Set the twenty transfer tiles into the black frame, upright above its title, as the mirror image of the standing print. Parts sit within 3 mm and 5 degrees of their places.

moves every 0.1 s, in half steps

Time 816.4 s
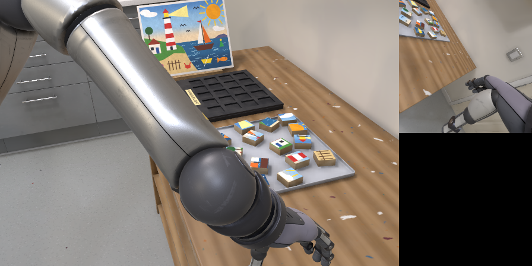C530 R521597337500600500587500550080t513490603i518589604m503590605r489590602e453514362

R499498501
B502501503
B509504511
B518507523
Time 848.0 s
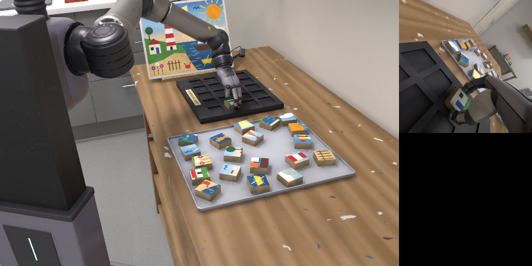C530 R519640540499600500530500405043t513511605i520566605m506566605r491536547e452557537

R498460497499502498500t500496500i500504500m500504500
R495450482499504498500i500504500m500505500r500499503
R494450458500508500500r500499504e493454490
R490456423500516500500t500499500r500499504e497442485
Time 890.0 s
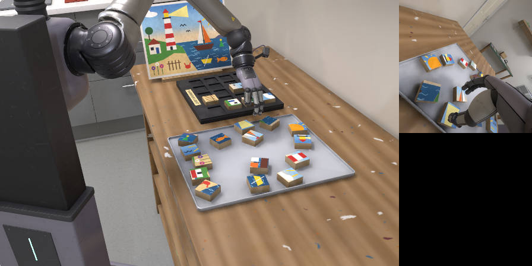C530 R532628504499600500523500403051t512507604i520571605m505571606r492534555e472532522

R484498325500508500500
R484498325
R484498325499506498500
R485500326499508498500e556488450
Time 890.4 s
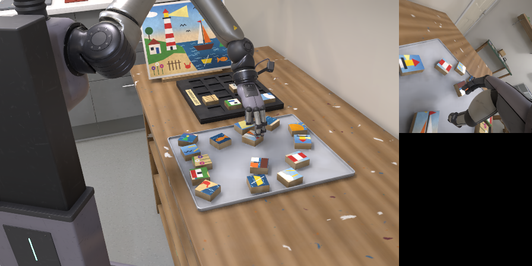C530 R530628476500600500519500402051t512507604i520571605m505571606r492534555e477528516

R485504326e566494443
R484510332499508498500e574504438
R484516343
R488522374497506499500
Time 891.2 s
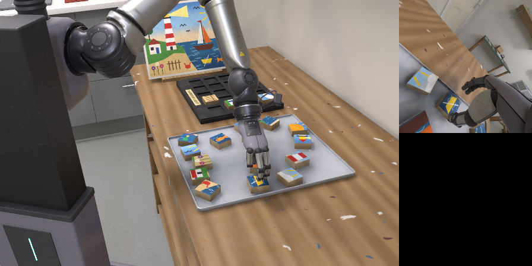C530 R527633440500600500514500401051t512507604i520571605m505571606r492534555e495531501

hold
hold
hold
hold
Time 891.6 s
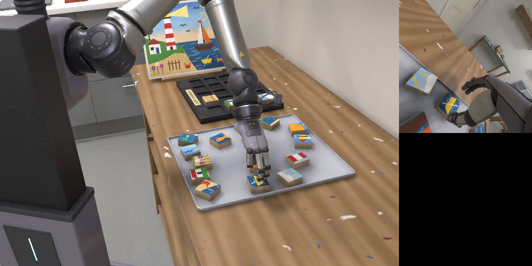C530 R527633440500600499514499401051t512507604i520571605m505571606r492534555e495531501

hold
R499500503
hold
hold
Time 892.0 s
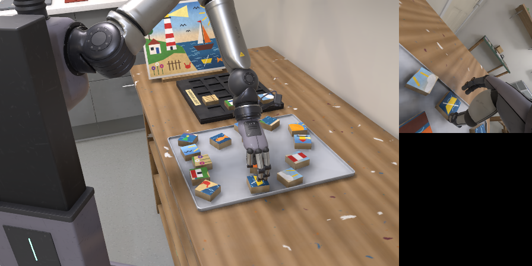C530 R527634440500600499514499401051t512507604i520571605m505571606r492534555e495531501

hold
R498516501
R498532501
R498542501
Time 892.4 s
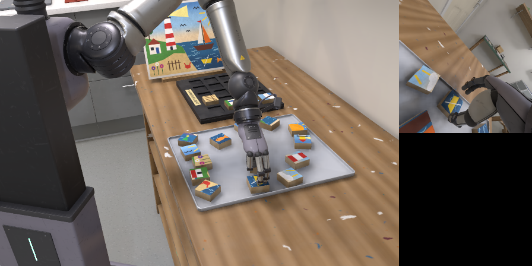C530 R527637440500600499514499401051t512507604i520571605m505571606r492534555e496533502

R498540501
R498530501
R498520501502500499500
hold
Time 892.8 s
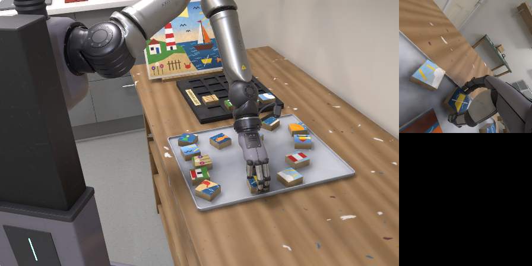C530 R527642440500600500514500401051t512507604i520571605m505571606r492534555e499539503

hold
hold
hold
R498500501t501504500i500495500m500495500
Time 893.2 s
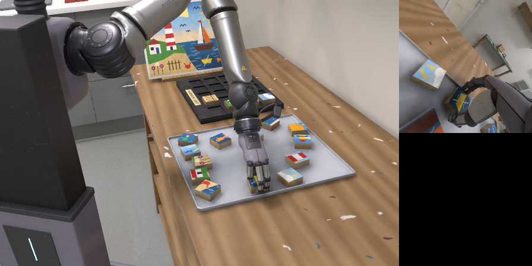C530 R527642440501600500514500401051t512507604i520571605m505571606r492534555e499539502

R498502501t501505500
Rt500505500i500495500m500495500
Rt500505500i500496500m500496500
R497494499t500501500i500499500m500499499
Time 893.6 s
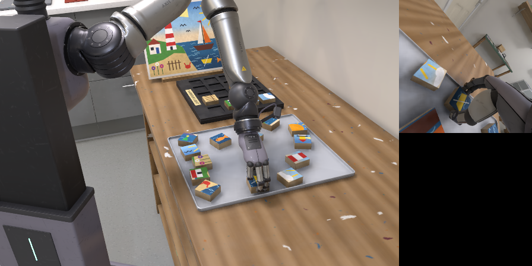C530 R527642440501600500514500401042t513511605i520565605m505566606r492534555e499539502

R497488499t501517497i499492499m500492497r500500499
R497472499t503532491i498485497m499485495r500500497
R498456504501498502500t504539486i498481495m499481494
R496444517501490502500t503533489i498483496m499484495
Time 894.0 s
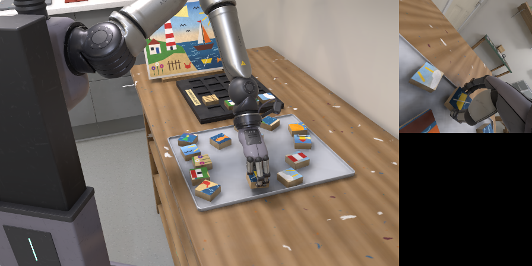C530 R527638441500600500515500401038t513514604i520564605m505565605r492534553e498536502

R495440537501478502500t502530491r500500498
R496444572501454502500t502524494i499487498m500487497r500500498
R498454606501432502500t501518496i500490498m500490498r500500498
R506470637499414503500t500513498i500492499m500493499r500500498
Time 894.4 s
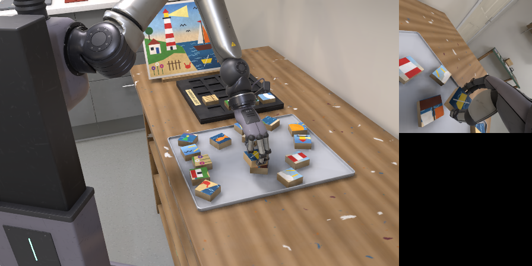C530 R527630450499600501534501406038t513514604i520565605m505565605r492534551e488528506

R511484657499404503500t500509499i500494500m500494499r500500498
R516492668501400504500t500507499i500496499m500496499r500501498
R514496672501400504500t500507500i500497500m500497500
R503498674501400504500t500509499i500496499m500496499r500501499
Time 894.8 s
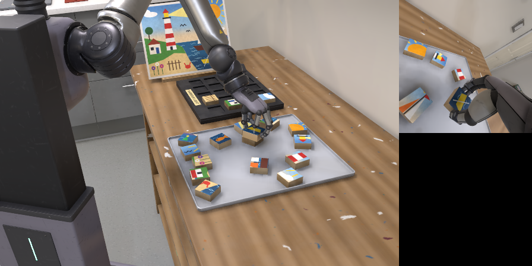C530 R530628479497600499582502443040t512512605i520565605m505565605r492535548e474526516

R492498675501398504500t500514498i499494499m500494499r500501499e426502536
R475498671499398503500t501518497i499491499m500491498e424504533
R458498666498398504500t501519497r500501499e425504527
R441498655498396504500m500491498e425502520
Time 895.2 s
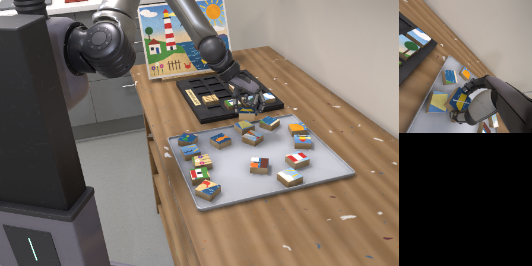C530 R526628507496600495600504497039t512513605i520564605m505564605r492536547e461526522

R430498646498396504500t501517497
R420498633498396504500t501515497m500492498
R415498627497398502500t501513498i499493499m500493499e450492499
R414498620497398502500t501512498i500494499m500494499e475480488
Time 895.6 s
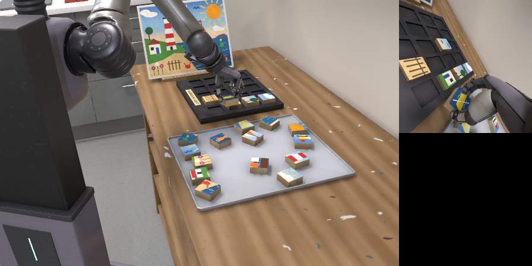C530 R513628529498600491585506552039t512512604i520564605m506565606r492536547e450526524

R416498621498396501500e495476482
R426498624498396501500t501511498
R434498629497396499500i499495499
R444498634497398499500
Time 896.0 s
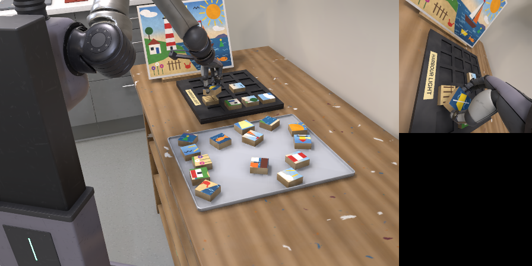C530 R502629549504599489542508590039t512512604i520564605m506564606r492536547e450523522

R449500638499398498500t501513498i499494499e538514507
R456504638499400498500t501514498i499493499m499493498e536530519
R461508630499408498500t502515498
R470514605499426498500
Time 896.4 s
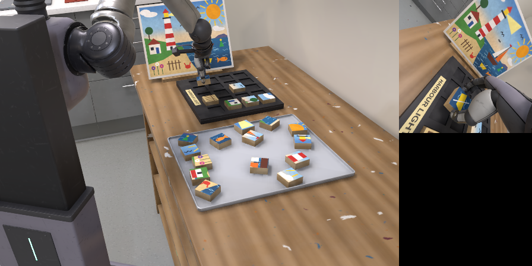C530 R495630571510599492489509599039t513512604i520564605m505564605r492536547e455527524

R479516574499446498500t502516498i500492499m500493498
R486512540499468498500t501517497m500492498
R492506517
Rt500516498i499492499
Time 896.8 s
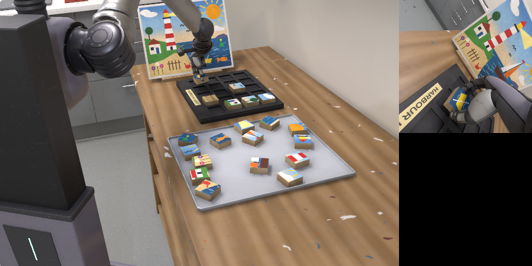C530 R493632578512599493471510595039t513512604i520564605m505564605r492536547e457532527

Rt500515498i499493499m500493499
Rt500514498
Rt501513498m500494498
Rt501512498i499494499m500494498
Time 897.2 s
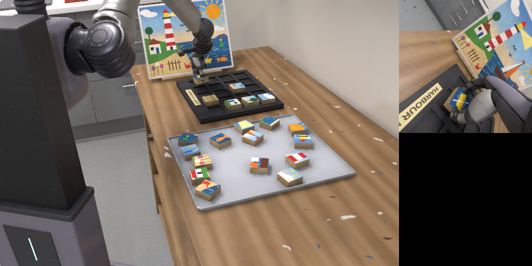C530 R493632578512599493471510595039t512512604i520564605m506564606r492536547e457533527

hold
hold
Rt501515498i500493499
Rt501516498m499493499
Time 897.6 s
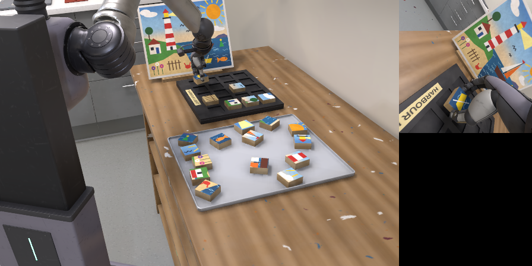C530 R493632578512599493471510595039t513512604i520564605m506564605r492536547e457533527

hold
hold
R496514498502502499500t501514498i499493499m500493498
R494530499t501512498i499494499m500494498
